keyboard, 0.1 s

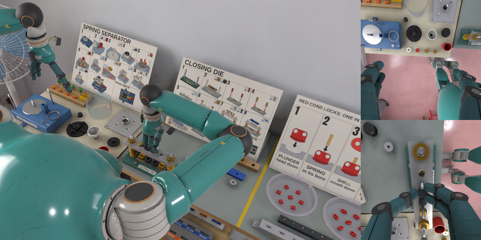R -70 868 749, 1 100 -1, -48 0 -87, 8, tips 0 -13 145, 12 12 146, -12 12 146. L -416 666 852, 0 100 0, 87 0 -49, 126, tips 0 75 145, 12 -74 147, -12 -74 147. Base. Camera 1794, 2 70 71, 100 -3 0

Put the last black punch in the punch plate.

R> f3 x8
